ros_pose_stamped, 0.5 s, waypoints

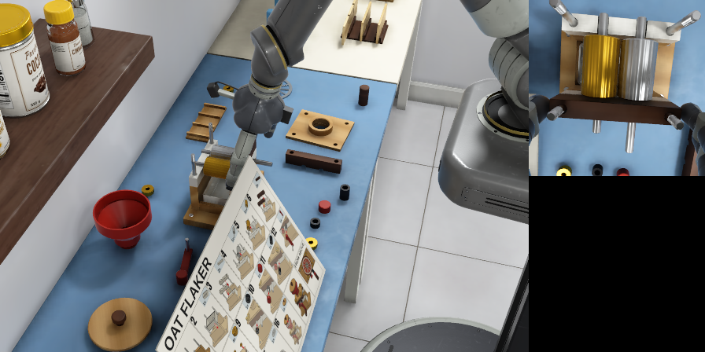R 554 70 140, 25 2 -97, 13 -99 1, 130, tips 0 -78 176, 30 95 176, 0 75 178, -30 95 176. Base. Camera 89 1090 1098, 28 -68 -67, -93 -38 -1
pose: {position: {x: 0.5545, y: 0.0703, z: 0.1400}, orientation: {x: -0.990, y: -0.065, z: -0.125, w: 0.002}}
gripper: {position: 0.1302}
thumb: {thumb_x: 0.0000, thumb_y: -0.0785, thumb_z: 0.1759}
index: {index_x: 0.0303, index_y: 0.0954, index_z: 0.1763}
middle: {middle_x: 0.0000, middle_y: 0.0750, middle_z: 0.1783}
ring: {ring_x: -0.0303, ring_y: 0.0948, ring_z: 0.1757}
base: {forward: 0.0000, left: 0.0000, turn_left: 0.000}

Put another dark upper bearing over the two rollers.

gripper: {position: 0.1400}
thumb: {thumb_x: 0.0000, thumb_y: -0.0832, thumb_z: 0.1758}
index: {index_x: 0.0303, index_y: 0.1232, index_z: 0.1577}
middle: {middle_x: 0.0000, middle_y: 0.0807, middle_z: 0.1782}
ring: {ring_x: -0.0303, ring_y: 0.1229, ring_z: 0.1586}
